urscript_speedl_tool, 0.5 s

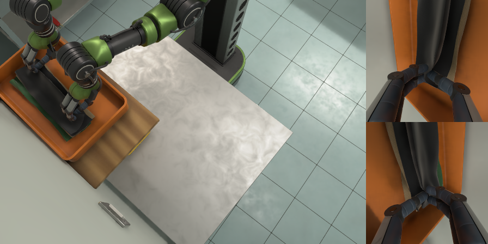R -475 932 463, -50 74 -44, -56 -67 -49, 0, tips 0 -7 143, 12 7 145, -12 7 146. L -337 930 303, -50 74 -45, 55 67 50, 0, tips 0 8 143, 12 -6 145, -12 -6 145. Base. Camera 2141, 0 96 28, 100 0 0

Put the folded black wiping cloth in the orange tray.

speedl(in_tool([-0.001, -0.001, -0.010, 0.00, 0.00, 0.00]), a=5) # right
rq_move(196) # right
set_thumb([0.000, -0.014, 0.001]) # right
set_index([0.000, 0.011, 0.001]) # right
set_middle([0.000, 0.012, -0.001]) # right
speedl(in_tool([0.002, 0.001, -0.011, 0.00, 0.00, 0.00]), a=5) # left
rq_move(196) # left
set_thumb([0.000, 0.015, 0.001]) # left
set_index([0.000, -0.012, 0.002]) # left
set_middle([0.000, -0.012, 0.002]) # left
set_base([0.000, 0.000, 0.000])
